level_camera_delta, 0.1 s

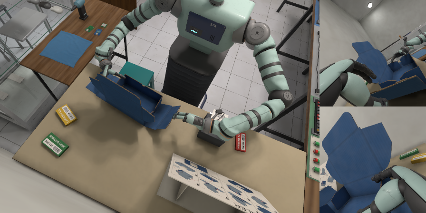R -138 830 560, 83 19 -53, -52 -8 -85, 80, tips 16 -7 104, 18 84 106, 6 88 105. L 158 778 356, -52 79 33, 82 57 -7, 44, tips 13 -11 104, 18 -68 105, 4 -68 105. Base. Camera 905, 8 88 47, 100 -9 0

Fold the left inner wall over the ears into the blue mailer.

R500503500500500500500t497499500i500502499m497498501 L499500500500500500500t500500500i500500500m500500500 B500500500
